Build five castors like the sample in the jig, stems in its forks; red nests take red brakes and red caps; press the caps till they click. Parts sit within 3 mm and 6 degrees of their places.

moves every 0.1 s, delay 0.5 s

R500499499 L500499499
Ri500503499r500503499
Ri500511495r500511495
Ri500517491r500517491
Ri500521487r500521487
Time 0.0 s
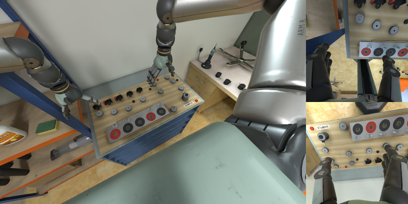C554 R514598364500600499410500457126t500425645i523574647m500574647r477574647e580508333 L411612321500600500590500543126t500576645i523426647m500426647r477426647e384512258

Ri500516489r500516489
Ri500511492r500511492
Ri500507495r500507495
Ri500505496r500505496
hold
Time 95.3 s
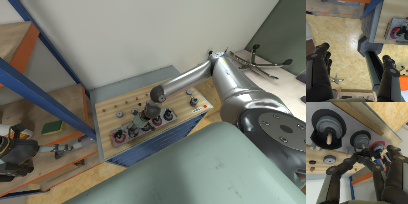C554 R473653316452588507456483412000t500492644i523578645m500505646r477582644e571566346 L400611265501600500590500543126t500576645i523426647m500426647r477426647e364525204

R501495501t500495500i500505498m500505499r500504498
R502490501t500489500i500514493m500511499r500512493
R504485505500501499500t500487501i500516491m500514500r500513491
R507483513500502498500t500486501i500516490m500513501r500510493e502481502
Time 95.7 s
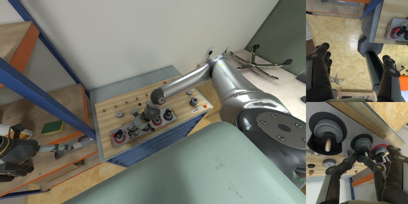C554 R473656316452588507456483412000t500490644i523578645m500508647r477582644e572568345 L400611265501600500590500543126t500576645i523426647m500426647r477426647e363525204

R511486526499505496500t500487501i500511491m500512501r500508493
R515493536499507494500t500487500i500507494m500511500r500508494
R517499543499507493500t500487500i500503497m500511500r500506495
R519502546499507493500t500487500i500502498m500511500
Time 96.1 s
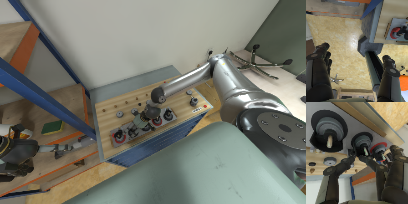C554 R474653317453588507455483412017t500481644i523590639m500516646r477591638e572566346 L400611265501600500590500543126t500576645i523426647m500426647r477426647e363525204

R520505548499507492500t500488500m500511500
R519506546499507493500t500492500
R518507546500507493500t500497500i500505495m500505500e497495501
R518508545500507493500e494496502
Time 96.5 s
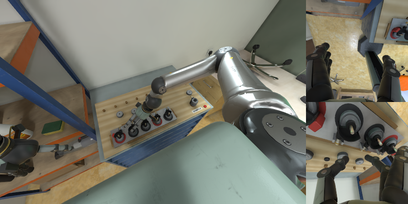C554 R480650332461591510447486417046t500467645i523598633m500530647r477601630e576559346 L400611265501600500590500543126t500576645i523426647m500426647r477426647e363525204

R516509541500506495500e494497502
R515509534500504496500
R511505524
R507503514500501499500
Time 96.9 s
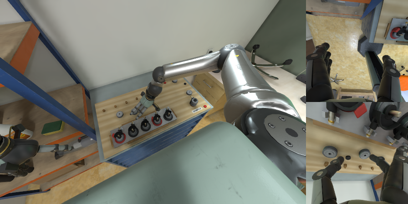C554 R488653353472595512437491423066t500457645i523597634m500540647r477602629e578557345 L400612265501600500590500543126t500576645i523426647m500426647r477426647e363526204

R504501506
hold
hold
hold
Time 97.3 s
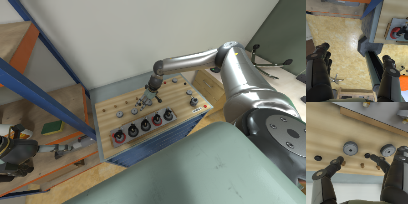C554 R494656368479597513432494427067t500457645i523598634m500541647r477602629e577555346 L400611265501600500590500543126t500576645i523426647m500426647r477426647e364525203

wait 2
R500500499
hold
R500499499
hold
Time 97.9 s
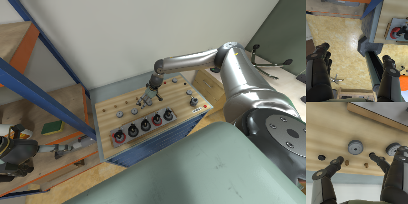C554 R495656370479597513431495427067t500457645i523598634m500541647r477602629e576555346 L400611265501600500590500543126t500576645i523426647m500426647r477426647e363525203

hold
R501509499t500502500m500498500
R501519500t500505500m500495500
R501522500501501500500
R501519500t500505500m500495500
R501514499500500500500t500505500m500495500
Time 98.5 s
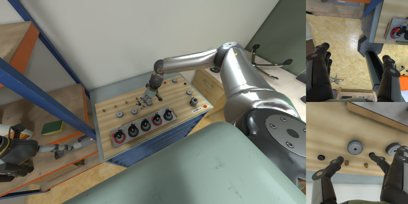C554 R495657370479597513431495427067t500457645i523598634m500541647r477602629e576556346 L400611265501600500590500543126t500576645i523426647m500426647r477426647e363525204

R501508499t500505500m500495500
R501503499t500505500m500495500
R501501499t500505500m500495500
Rt500505500m500495500
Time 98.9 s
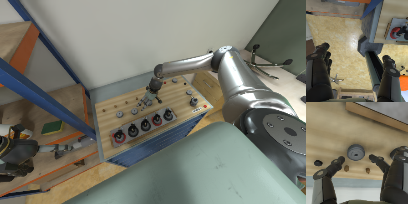C554 R495666370480597513431495428057t500462645i523598634m500536647r477602629e575560346 L400611265501600500590500543126t500576645i523426647m500426647r477426647e363525203

Rt500505500m500499500
Rt500503499i500504496m500496499r500499500
R500499499t500504499i500502498m500493498r500495504
R501495499i500499500m500492498r500494505
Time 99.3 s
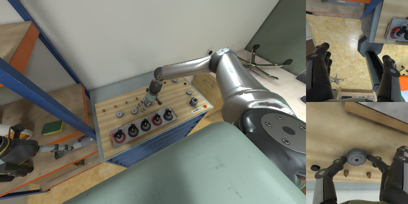C554 R495668370479597513431495428048t500466645i523598634m500531647r477602629e574562346 L400611265501600500590500543126t500576645i523426647m500426647r477426647e363525203

R502489498t500504499i500499501
R505480495500502500500r500494504
R510474490500504500500i500501499m500494499r500493505
R520470482500506500500e523485494
R529472473500509500500e530483491
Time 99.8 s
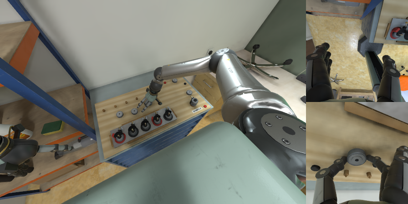C554 R495667370480597513431495428045t500467645i523596635m500530646r477598632e574561346 L400611265501600500590500543126t500576645i523426647m500426647r477426647e363525203

R535475468500511500500i500498501r500498502
R538480466500512500500i500497502r500498501
R538484466500512500500i500496503
R539488465500511500500i500496503r500499500
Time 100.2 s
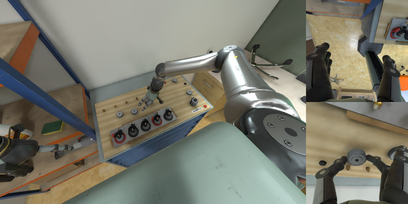C554 R500658366480597514427495432045t500467645i523595636m500530646r477591638e581557344 L400612265501600500590500543126t500576645i523426647m500426647r477426647e364526203

R535492467500509500500
R531496470499508499500i500499500
R523499479499505499500
R513500488
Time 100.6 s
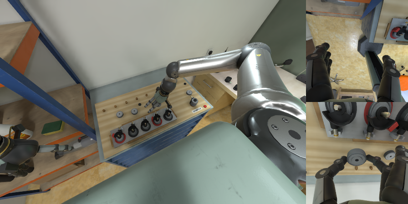C554 R516648352483597518416495446045t500467645i523592637m500530646r477588640e597553337 L400611265501600500590500543126t500576645i523426647m500426647r477426647e363525204

R506500493i500499500
hold
hold
hold
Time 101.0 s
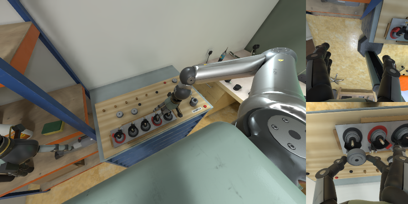C554 R528646340485597520410495456045t500467645i523589639m500530646r477589639e609553329 L399611265501600500590500543126t500576645i523426647m500426647r477426647e363525204

R501505500501501500500
R501509500
R501510500501500500500
R500509500
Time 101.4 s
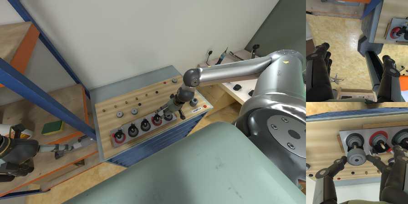C554 R530646338485597519410495456045t500467645i523588639m500530646r477589639e610553327 L399611265501600500590500543126t500576645i523426647m500426647r477426647e363525204

R500508500
R500506499501500501500
R501505499e499498500
R501505499e499499501
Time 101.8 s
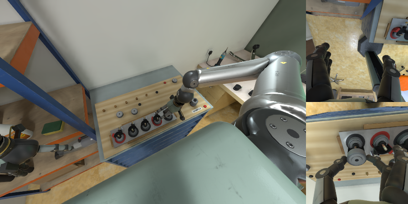C554 R530649338486597521410496457045t500467645i523588639m500530646r477589639e610555328 L399611265501600500590500543126t500576645i523426647m500426647r477426647e363525204

hold
R500501499
hold
hold
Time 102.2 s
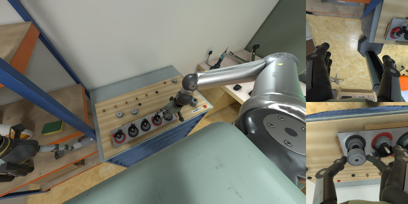C554 R530653338485597521410496456045t500467645i523588639m500530646r477589639e610555328 L399611265501600500590500543126t500576645i523426647m500426647r477426647e363525204

R501504499t500503499m500495499
R501509499t500501500m500498500
R501509499t500499500m500501500
R500507499
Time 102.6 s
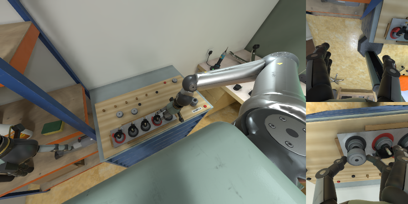C554 R530654339485596522410496456045t500467645i523588639m500530646r477589639e610555328 L399611265501600500590500543126t500576645i523426647m500426647r477426647e363525204

R500504499t500499500m500501500
R500500499t500499500m500501500
R500494499t500497500m500503500
R502489500t500493500i500505497m500507500r500505497
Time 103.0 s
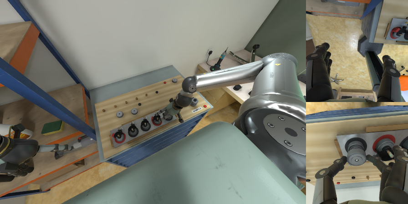C554 R530657339485596522410496456047t500466645i523588639m500531647r477589639e609557328 L399611265501600500590500543126t500576645i523426647m500426647r477426647e363525204

R507484507t500491500i500508495m500509500r500509494
R514481515t500493500i500511493r500510493
R524483525t500496500i500508494r500508494
R532489534499500499500i500506495m500502500r500506495
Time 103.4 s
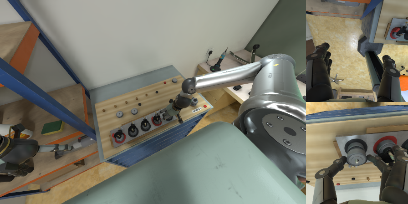C554 R530656339485596522410496456051t500464645i523588639m500533647r477589639e609557328 L399611265501600500590500543126t500576645i523426647m500426647r477426647e363525204

R536493540
R537496541i500502498
R537498541500500500500
R536500541
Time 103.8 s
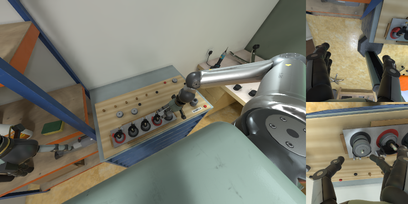C554 R536650345485596522410496456065t500458645i523600632m500540647r477599632e616554322 L399611265501600500590500543126t500576645i523426647m500426647r477426647e363525204

R536503541500500500500i500503498
R536504541
R537506541500500500500i500504496
R536509539i500504496e492500512
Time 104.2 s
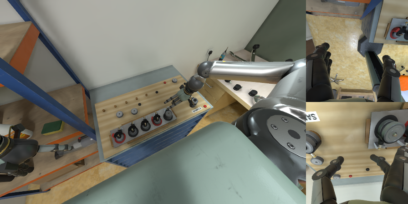C554 R554648366485597520410495456067t500457645i523597634m500541647r477602629e623553314 L399611265501600500590500543126t500576645i523426647m500426647r477426647e363525204

R532511536i500503497e489499516
R528512532
R519510521
R511508511500501499500
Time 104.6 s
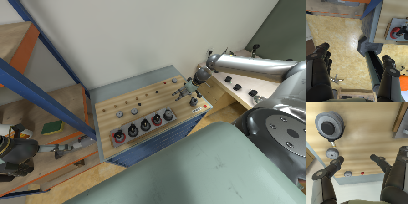C554 R568650382485597519410495456067t500457645i523600632m500541647r477602629e622553314 L399611265501600500590500543126t500576645i523426647m500426647r477426647e363525204

R505504504
hold
hold
hold
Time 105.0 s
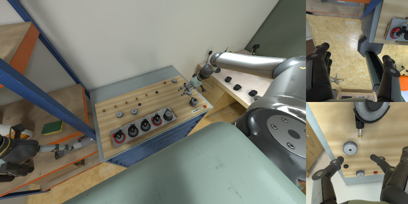C554 R580656395485597519411495456067t500457645i523602629m500541647r477602629e618554319 L399611265500600500590500543126t500576645i523426647m500426647r477426647e363525204

hold
hold
hold
R499498498
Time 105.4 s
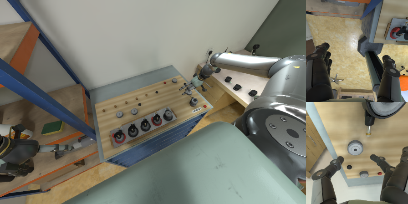C554 R582657397486597519410495456067t500457645i523602629m500541647r477602629e617554320 L399611265500600500590500543126t500576645i523426647m500426647r477426647e363525204

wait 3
R501508500500499500500t500503500m500497500
R501518500t500505500m500495500
R501521500
R501518500t500505500m500495500
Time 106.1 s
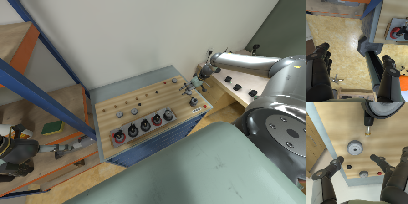C554 R581657397486597519410495456067t500457645i523602629m500541647r477602629e617554320 L399611265500600500590500543126t500576645i523426647m500426647r477426647e363525204

R501513499t500505500m500495500
R500508498500500501500t500505500m500495500
Rt500505500m500495500
Rt500505500m500495500
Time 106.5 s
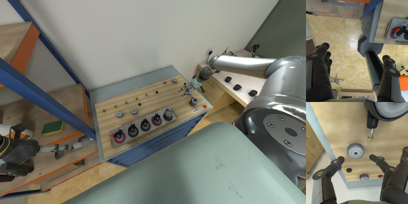C554 R582664397485597519411495456060t500460645i523602629m500537647r477602629e615556322 L399611265500600500590500543126t500576645i523426647m500426647r477426647e363525204

Rt500505500m500495500
Rt500501500m500498500
Rt500504499i500497503m500494498r500497502
R499499499i500495504r500494505
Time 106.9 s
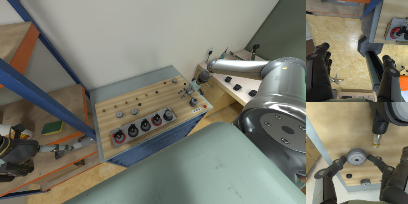C554 R582668397485597519411495456050t500465645i523602629m500532647r477602629e614557323 L399611265500600500590500543126t500576645i523426647m500426647r477426647e363525204

R499495499t500505499i500494505m500493498r500494505
R499488498i500494505m500494499r500494504
R494480493i500494505r500494505
R487474487i500493505r500494504
R479473478i500496503
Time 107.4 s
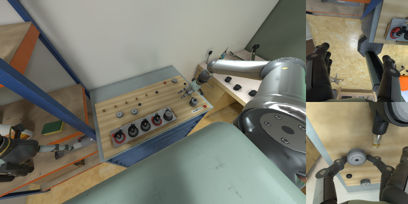C554 R582668397485597519411495456046t500467645i523600631m500530646r477599632e614557323 L399611265500600500590500543126t500576645i523426647m500426647r477426647e363525204

R470473470
R465479465i500498501r500498501
R462483464
R461487462500500500500
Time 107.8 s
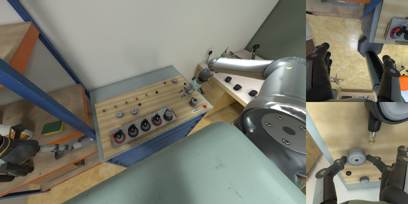C554 R580662395485597519411494456045t500467645i523594636m500530646r477594636e617555320 L399611265500600500590500543126t500576645i523426647m500426647r477426647e363525203

R461489462
R460491461e494497509
R460492461e490497513
R460493461e485499516
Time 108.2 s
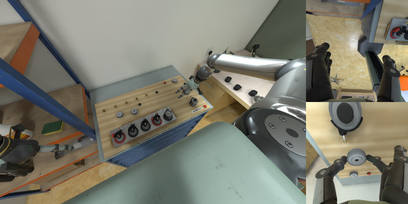C554 R567652382485597519410495456045t500467645i523590639m500530646r477589639e621553315 L399611265500600500590500543126t500576645i523426647m500426647r477426647e363525204

R461495461e482499520
R460496461
R460497461
R460498461
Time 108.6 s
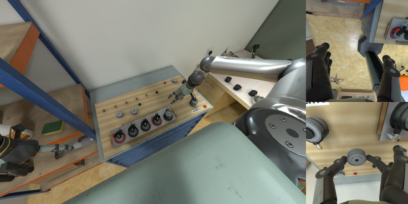C554 R549648366485597520410495456045t500467645i523589639m500530646r477589639e619552318 L399612265500600500590500543126t500576645i523426647m500426647r477426647e363526204

R461498461
R465499464e454499531
R469500468e453499527
R478501478e463500518
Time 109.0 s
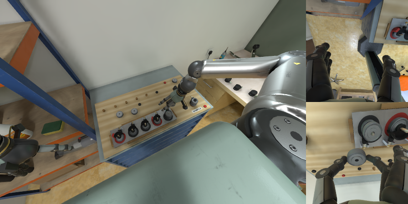C554 R532646349485597519410495456045t500467645i523589639m500530646r477589639e610552328 L399611265500600500590500543126t500576645i523426647m500426647r477426647e363525204

R487501486
R494500493
hold
hold
